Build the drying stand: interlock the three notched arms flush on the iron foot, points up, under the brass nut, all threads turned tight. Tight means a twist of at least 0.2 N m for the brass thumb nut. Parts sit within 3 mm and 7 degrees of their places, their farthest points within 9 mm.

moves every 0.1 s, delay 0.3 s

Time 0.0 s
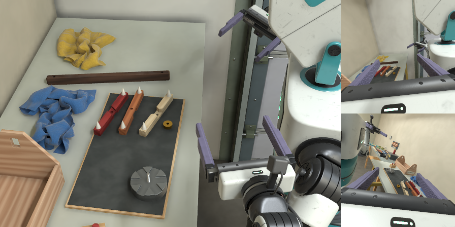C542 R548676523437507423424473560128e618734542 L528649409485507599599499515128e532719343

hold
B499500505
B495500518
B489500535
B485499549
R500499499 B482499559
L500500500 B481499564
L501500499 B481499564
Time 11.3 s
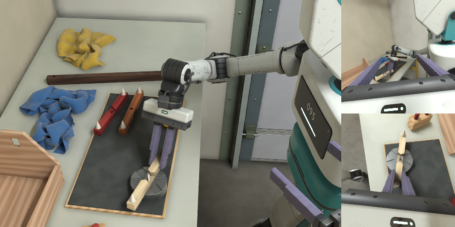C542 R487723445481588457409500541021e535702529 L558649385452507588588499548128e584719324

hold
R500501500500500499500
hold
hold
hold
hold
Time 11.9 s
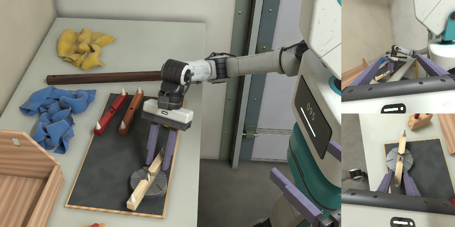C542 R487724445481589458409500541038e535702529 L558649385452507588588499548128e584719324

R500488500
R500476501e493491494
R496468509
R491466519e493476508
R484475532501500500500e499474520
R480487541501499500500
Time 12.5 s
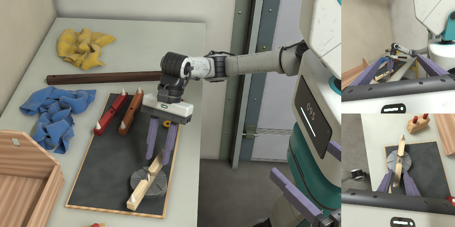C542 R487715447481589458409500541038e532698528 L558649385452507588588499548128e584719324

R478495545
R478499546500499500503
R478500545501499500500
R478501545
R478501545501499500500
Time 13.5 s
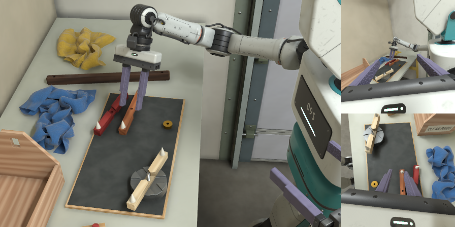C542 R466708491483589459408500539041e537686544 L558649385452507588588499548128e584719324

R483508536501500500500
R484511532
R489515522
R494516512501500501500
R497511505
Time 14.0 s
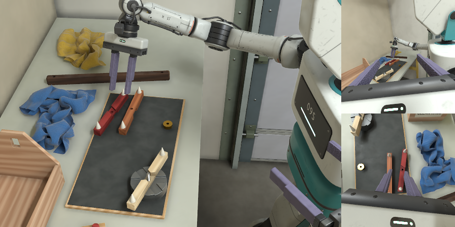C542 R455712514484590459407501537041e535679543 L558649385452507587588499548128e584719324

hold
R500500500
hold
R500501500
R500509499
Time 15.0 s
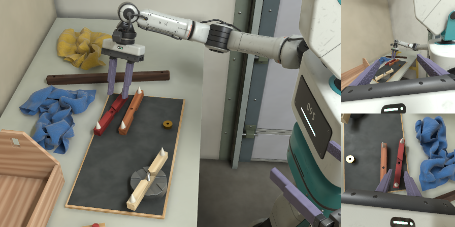C542 R453723518484590460407500537041e536683543 L558649385452507588588499548128e584719324

R500509500
R500502500
hold
R500500500500500500460
hold
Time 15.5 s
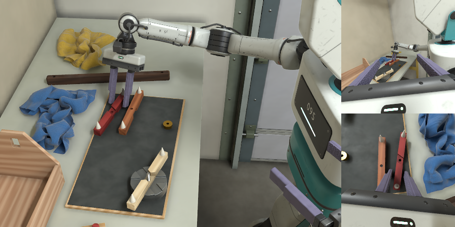C542 R454730517484590460407500537041e537686544 L558649385452507588588499548128e584719324

R500500500
hold
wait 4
R500489499500499500500
R501476496500498500500
R504467485500495500500
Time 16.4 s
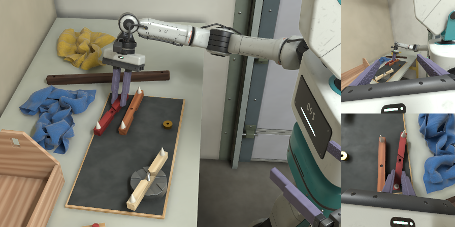C542 R454730517484590460407500537021e537686544 L558649385452507588588499548128e584719324

R508466473500490500500
R511472463500486500500e489494485
R513480457500484500500
R514487455500483500500
R514491455499482500500
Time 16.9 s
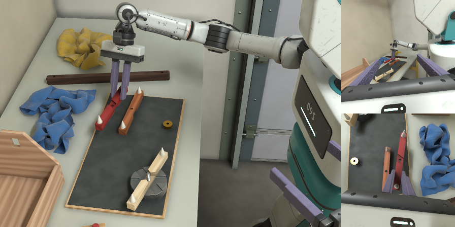C542 R456715509489591459404500526021e533680540 L558649385452507588588499548128e584719324

R514495454499482500500e490494483
R514498454500483499500e491489484
R514499455500483499500e492490482
R514500456499483500500
R514501457499483500500
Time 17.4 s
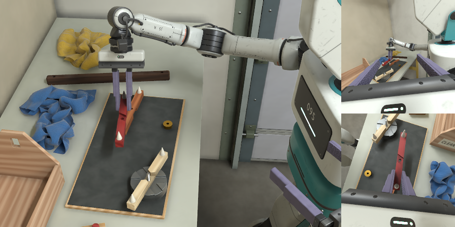C542 R463710484503591458400500493021e528677530 L558649385452507588588499548128e584719324

R513502458500484500500e492494475
R512502460500485500500e493492475
R511502463499486500500
R510504466499487500500
R509506471500488500500
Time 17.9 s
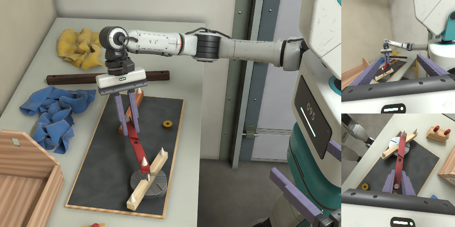C542 R471710460516591461408500462021e522674516 L558649385452507588588499548128e584719324

R507509478500491500500
R504511486500495500500
R502508494
hold
R500499500
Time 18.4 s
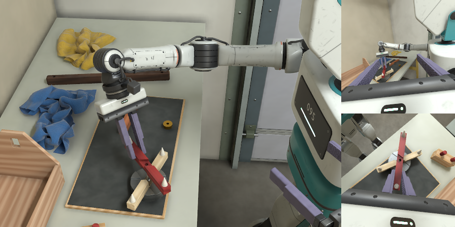C542 R475714444525590465418500443021e520673504 L558649385452507588588499548128e584719324

hold
hold
hold
R500501500500499500500
R500502500
R500503500
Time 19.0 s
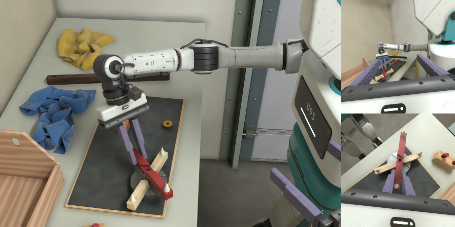C542 R476715443525590465418500442021e520674504 L558649385452507588588499548128e584719324

R500504500
R500505500
R500505500
R500505500
R500505500
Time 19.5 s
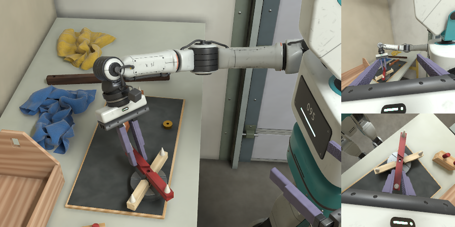C542 R476717443525590466419500442021e520674504 L558649385452507588588499548128e584719324

R500505500
R500505500
R500505500
R500504500
R500504500
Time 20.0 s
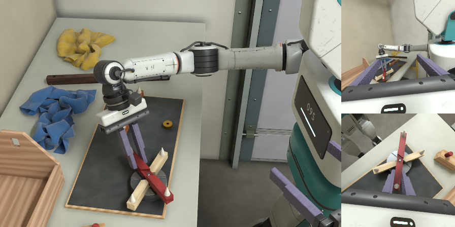C542 R475720443525590466419500442021e521676504 L558649385452507588588499548128e584719324

R500505500
R500505500
R500505500
R500504500
hold
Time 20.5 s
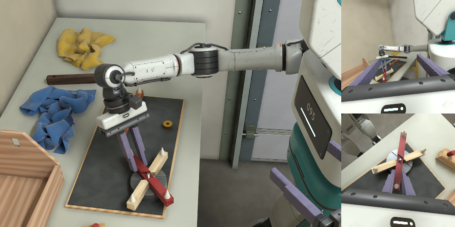C542 R476723443525590466419500442021e521678505 L558649385452507588588499548128e584719324

hold
R500501501500500500517
hold
hold
hold
hold
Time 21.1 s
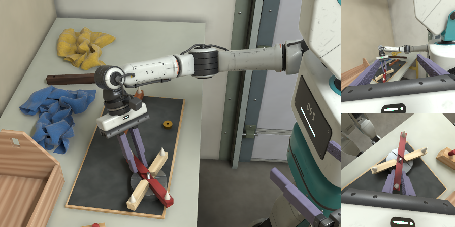C542 R475724443525590465419500442021e521678505 L558649385452507588588499548128e584719324

R500499499
hold
hold
hold
R500489500
R500477502
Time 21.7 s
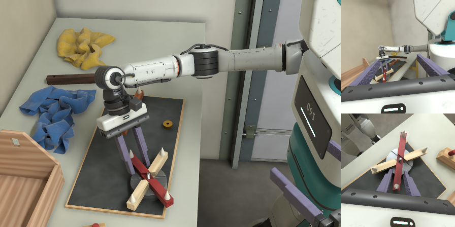C542 R475724443525590465419500442038e521678505 L558649385452507588588499548128e584719324

R499468509500503500500
R498466519500507500500
R496475532499510500500e505488534
R496487543499513500500
R495495548499515500500
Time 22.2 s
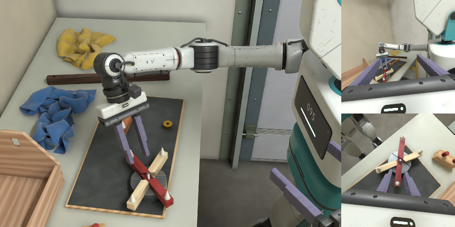C542 R475711447523590464416500446038e521672508 L558649385452507588588499548128e584719324

R495499548499516499500
R495500549499516499500
R495501549499516499500
R495500548500515500500
R495500547500515500500
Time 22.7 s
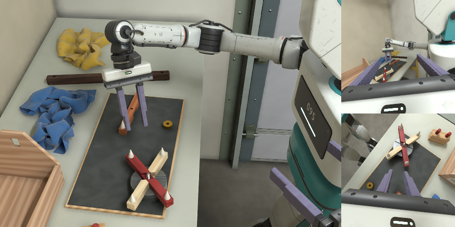C542 R473708473512590457404499472038e528673532 L558649385452507588588499548128e584719324

R495502546499515500500
R495503545499514500500
R495504544500514499500
R495505542500513499500
R496508539500512500500
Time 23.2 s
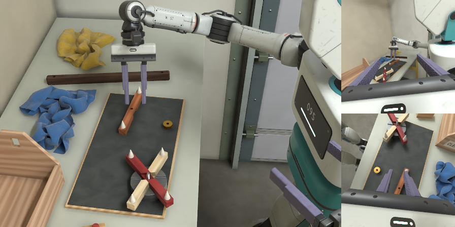C542 R470708499499589454400499501038e539675548 L558649385452507588588499548128e584719324

R496512535500511500500
R497515524500508500500
R498516513500504500500
R500510505
R500503501
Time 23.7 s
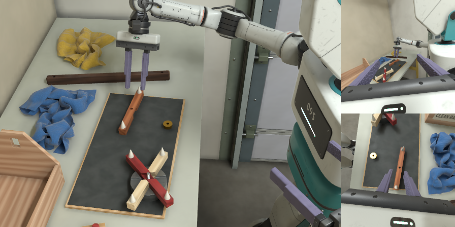C542 R468714518490589455402500522038e546676556 L558649385452507588588499548128e584719324

hold
hold
R500510500
R500519500
R499523500
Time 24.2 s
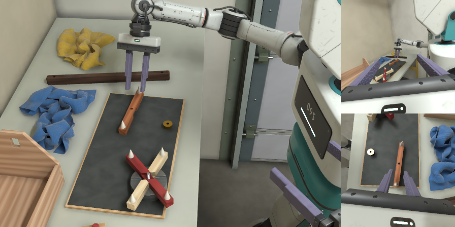C542 R468716520490589455403500523038e547677556 L558649385452507588588499548128e584719324

R499522500500501501500
R500519499
R501515500500500500500
R500508500
hold
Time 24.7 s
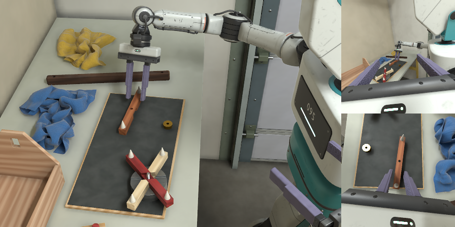C542 R468727519489589455403499524038e549681557 L558649385452507588588499548128e584719324

R500500500
R500500500500500500462
hold
hold
hold
hold
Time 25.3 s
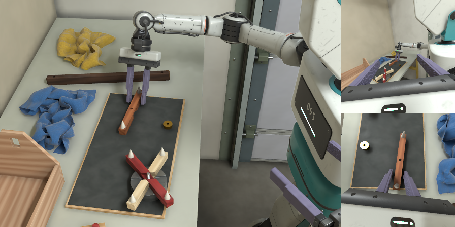C542 R468730519489589455403500523038e549682557 L558649385452507588588499548128e584719324

hold
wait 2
R500488499
R501475497500501500500
R504465488500505500500
R507461477500510500500
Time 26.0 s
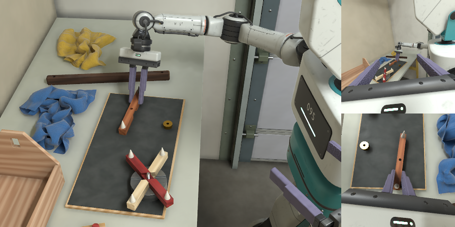C542 R468728519489589455403500523021e549681557 L558649385452507588588499548128e584719324

R510466467500514500500
R512475461499516500500
R512483458499517500500
R512488457499518499500
R513492456499518499500
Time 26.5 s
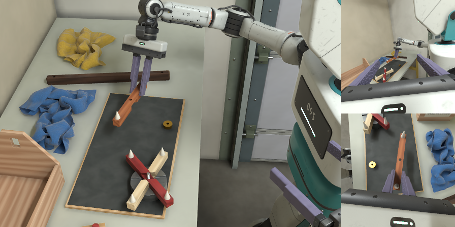C542 R472710505480589459410499543021e551677559 L558649385452507588588499548128e584719324

R513495457499518500500
R513497458499518500500
R513499458499518500500
R513500458499518499500
R513500458499517499500
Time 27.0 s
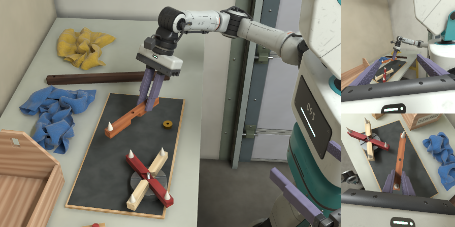C542 R479706481467589468429499571021e546676555 L558649385452507588588499548128e584719324

R513501458499517500500
R513503459500518500500
R513503460500517500500
R512504462499516500500
R512505465499515500500e483491461
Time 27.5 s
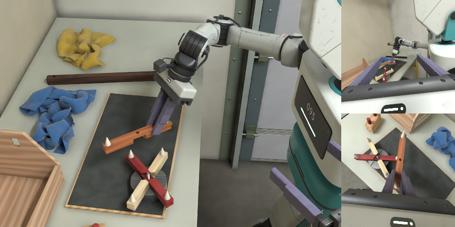C542 R486706458458589481457499590021e532675538 L558649385452507587588499548128e584719324

R511508468499514500500e487484464
R510510472500513500500e490485466 Le500500500
R508513476499511500500e492488471
R506516484499507500500e496495482
R503515492
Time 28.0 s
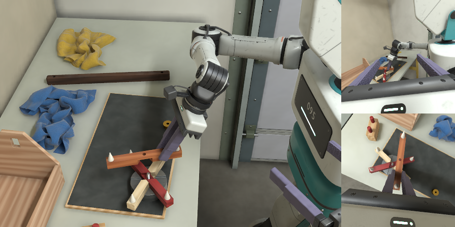C542 R492710439454589493484499599021e522669516 L558649385452507587588499548128e584719324

R501510497
hold
R500500500500501500500
hold
hold
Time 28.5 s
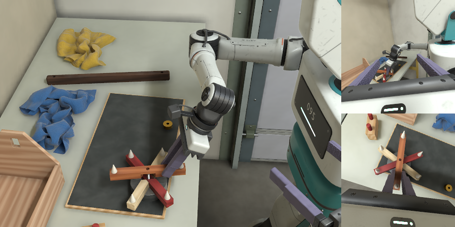C542 R493716434454589495490500600021e521669512 L558649385452507588588499548128e584719324

hold
R501501500
R501503501501500500500
R500504501
R500505500
R500505499
R500505500
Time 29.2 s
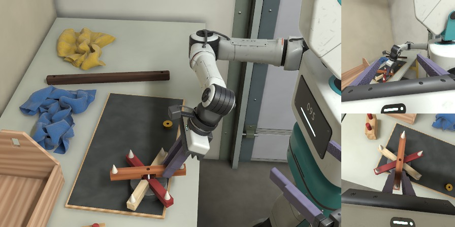C542 R493717435454589497491499600021e521670511 L558649385452507588588499548128e584719324

R500505500
R500504500
R500504500
R500505500
R500505500
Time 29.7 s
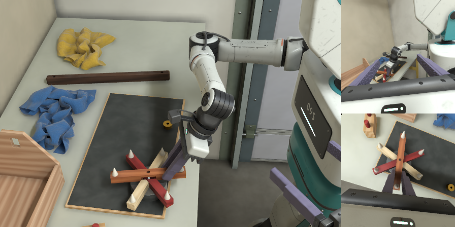C542 R493720435454589497491499600021e521671511 L558649385452507588588499548128e584719324

R500505500
R500505500
R500505500
hold
hold
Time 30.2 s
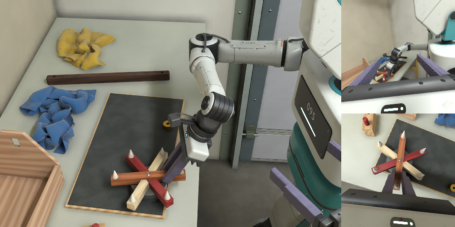C542 R493723435454589497491499600021e521673511 L558649385452507588588499548128e584719324

R500501500500500500517
hold
hold
hold
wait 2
R500499500
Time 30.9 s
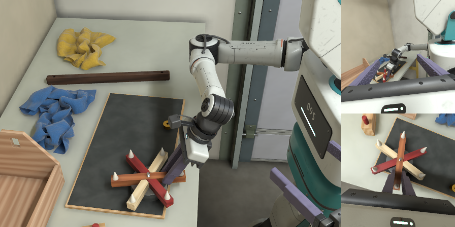C542 R493724435454589497491499600029e521673511 L558649385452507588588499548128e584719324

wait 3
R500489501500499499500
R500477504500498499500
R500471514502494497500
R501471524503489495503
R500477530504486493500
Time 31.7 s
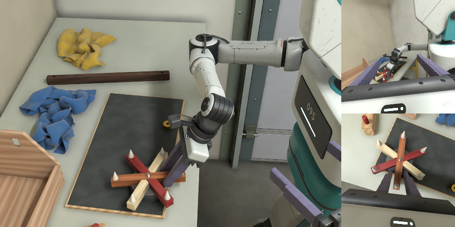C542 R493720435455589496490499600038e521671512 L558649385452507588588499548128e584719324

R500486532505485493505
R500492532505485493500
R500495533504485493505
R500498533504485493500
R501500533505485493500
